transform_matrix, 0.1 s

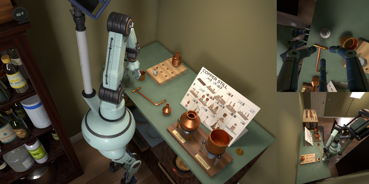R 259 193 982, 0 0 -100, 98 -18 0, 41, tips 0 -29 147, 24 14 147, -24 14 146. Base. Camera -386 -792 2157, 38 54 -75, 82 -57 0
matrix: 0.179 0.984 0.001 0.259 0.984 -0.179 -0.002 0.193 -0.002 0.001 -1.000 0.982; gripper: 0.041; thumb: 0.000 -0.029 0.147; index: 0.024 0.014 0.147; middle: -0.024 0.014 0.146
base: 0.000 0.000 0.000

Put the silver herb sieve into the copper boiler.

matrix: 0.179 0.984 0.000 0.258 0.984 -0.179 0.011 0.222 0.011 -0.002 -1.000 0.947; index: 0.025 0.015 0.147; middle: -0.024 0.014 0.147
